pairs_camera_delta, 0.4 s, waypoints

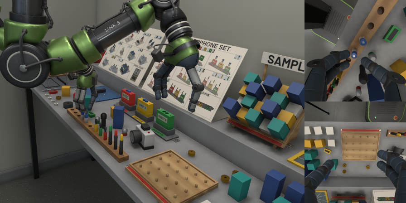R 59 -6 666, -8 93 36, -68 -31 66, 83, tips 0 -50 145, 12 50 147, -12 50 147. L -257 24 1053, -10 94 32, 45 -25 86, 20, tips 0 19 145, 12 -18 147, -12 -18 147. Base. Camera 501, 8 -93 -36

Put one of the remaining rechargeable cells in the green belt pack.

R: position x=+0 y=+0 z=+0 grip=+1 thumb thumb_x=+0 thumb_y=+0 thumb_z=+0 index index_x=+0 index_y=+0 index_z=+0 middle middle_x=+0 middle_y=+0 middle_z=+0 | L: position x=+0 y=+6 z=+3 rotation rx=-0.1 ry=+0.0 rz=+0.0 grip=+1 thumb thumb_x=+0 thumb_y=+0 thumb_z=+0 index index_x=+0 index_y=-1 index_z=+0 middle middle_x=+0 middle_y=-1 middle_z=+0 | base forward=+0 left=+0 turn_left=+0.0
